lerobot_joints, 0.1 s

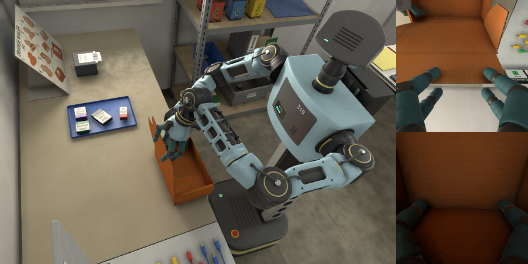R joints 36 36 -55 90 48 -89 34, 461 -193 763, 0 -3 -100, 99 15 0, 105, tips 20 -59 129, 19 62 128, -19 53 131, -19 -54 131. L joints 89 9 -78 83 64 -97 -14, 545 -12 1055, 40 5 -91, -11 99 0, 63, tips 19 40 131, 19 -40 131, -19 -40 131, -19 40 131. Torso joints 706. Base. Camera 677 474 1794, -28 -56 -78, -95 29 13
{"right_j1.pos": 36.5, "right_j2.pos": 35.5, "right_j3.pos": -55.2, "right_j4.pos": 90.3, "right_j5.pos": 48.1, "right_j6.pos": -88.7, "right_j7.pos": 33.5, "right_grip.pos": 94, "right_thumb_x.pos": 19.9, "right_thumb_y.pos": -59.3, "right_thumb_z.pos": 128.9, "right_index_x.pos": 18.6, "right_index_y.pos": 62.0, "right_index_z.pos": 128.5, "right_middle_x.pos": -18.6, "right_middle_y.pos": 53.3, "right_middle_z.pos": 131.3, "right_ring_x.pos": -18.6, "right_ring_y.pos": -53.5, "right_ring_z.pos": 131.5, "left_j1.pos": 89.0, "left_j2.pos": 9.4, "left_j3.pos": -78.0, "left_j4.pos": 83.2, "left_j5.pos": 63.9, "left_j6.pos": -96.6, "left_j7.pos": -14.4, "left_grip.pos": 57, "left_thumb_x.pos": 18.9, "left_thumb_y.pos": 39.8, "left_thumb_z.pos": 131.3, "left_index_x.pos": 18.6, "left_index_y.pos": -39.9, "left_index_z.pos": 131.2, "left_middle_x.pos": -18.6, "left_middle_y.pos": -39.7, "left_middle_z.pos": 131.4, "left_ring_x.pos": -18.6, "left_ring_y.pos": 40.1, "left_ring_z.pos": 131.2, "t1.pos": 706.1, "forward.pos": 0.0, "left.pos": 0.0, "turn_left.pos": 0.0}

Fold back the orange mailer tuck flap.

{"right_j1.pos": 36.0, "right_j2.pos": 34.9, "right_j3.pos": -56.6, "right_j4.pos": 88.6, "right_j5.pos": 46.1, "right_j6.pos": -87.5, "right_j7.pos": 33.5, "right_grip.pos": 80, "right_thumb_x.pos": 19.0, "right_thumb_y.pos": -53.8, "right_thumb_z.pos": 130.8, "right_index_x.pos": 18.6, "right_index_y.pos": 54.7, "right_index_z.pos": 131.0, "right_middle_x.pos": -18.6, "right_middle_y.pos": 53.2, "right_middle_z.pos": 131.3, "right_ring_x.pos": -18.6, "right_ring_y.pos": -53.0, "right_ring_z.pos": 131.4, "left_j1.pos": 85.8, "left_j2.pos": 9.8, "left_j3.pos": -81.1, "left_j4.pos": 83.2, "left_j5.pos": 59.4, "left_j6.pos": -92.5, "left_j7.pos": -13.6, "left_grip.pos": 57, "left_thumb_x.pos": 18.9, "left_thumb_y.pos": 40.6, "left_thumb_z.pos": 131.4, "left_index_x.pos": 18.6, "left_index_y.pos": -40.2, "left_index_z.pos": 131.2, "left_middle_x.pos": -18.6, "left_middle_y.pos": -39.9, "left_middle_z.pos": 131.5, "left_ring_x.pos": -18.6, "left_ring_y.pos": 40.0, "left_ring_z.pos": 131.5, "t1.pos": 704.9, "forward.pos": 0.0, "left.pos": 0.0, "turn_left.pos": 0.0}
